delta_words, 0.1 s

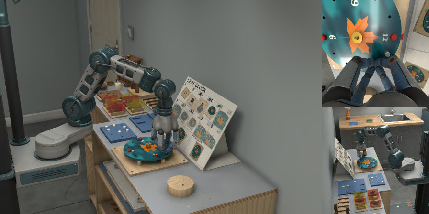R 16 815 1550, 0 100 0, 94 0 -35, 8, tips 0 -13 157, 14 0 157, 0 14 157, -14 0 158. Base. Camera 871, 0 38 93, 100 0 0

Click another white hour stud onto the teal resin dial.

R up 6 near 1 tipaway 0 close 8t500509496i488500494m500488494r513500493 B500500500
